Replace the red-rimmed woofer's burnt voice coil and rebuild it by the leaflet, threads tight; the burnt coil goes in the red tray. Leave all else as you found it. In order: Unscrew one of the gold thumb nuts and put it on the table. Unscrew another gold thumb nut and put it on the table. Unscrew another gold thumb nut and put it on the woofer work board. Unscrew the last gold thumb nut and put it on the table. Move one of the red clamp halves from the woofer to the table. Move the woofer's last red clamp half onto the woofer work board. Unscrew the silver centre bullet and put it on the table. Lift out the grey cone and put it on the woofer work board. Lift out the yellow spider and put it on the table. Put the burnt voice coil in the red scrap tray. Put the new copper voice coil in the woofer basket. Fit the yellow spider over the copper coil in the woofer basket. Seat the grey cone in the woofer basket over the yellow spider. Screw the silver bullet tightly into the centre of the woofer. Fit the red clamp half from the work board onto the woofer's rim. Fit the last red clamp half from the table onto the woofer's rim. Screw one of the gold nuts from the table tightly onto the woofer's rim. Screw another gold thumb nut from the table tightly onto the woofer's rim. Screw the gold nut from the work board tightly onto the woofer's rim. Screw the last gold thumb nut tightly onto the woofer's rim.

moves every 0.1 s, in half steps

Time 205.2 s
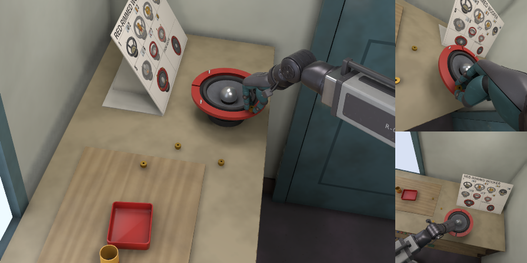C544 R556732520502600500427502569008t514536621i524559622m506560623r492528565l483531556e592679483

R500500500498394504500t501509497i498494499m500493497r500501498
R500500500498390504500t501507498i499496499m500494498
R499500502496388503500t501505498i499498499m500495498
R499500502497388501500t502504498m500496498r499501499l501500502
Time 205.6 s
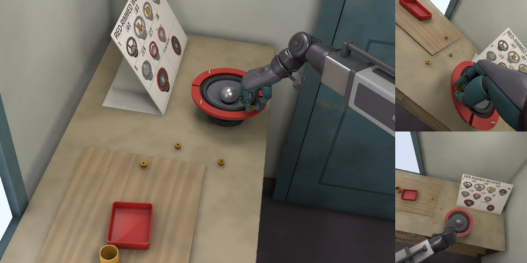C544 R556732521501600501400501495010t514535622i524559622m506560623r492529564l483531556e596679501

R499500502497388501500r499501500l501500503
R499500502496388500500t502506498m500495498r499501501
R499500502496390500500t502512496i499495499m500493497
R499500502496390498500t502518493i499492498m499491496r500500498
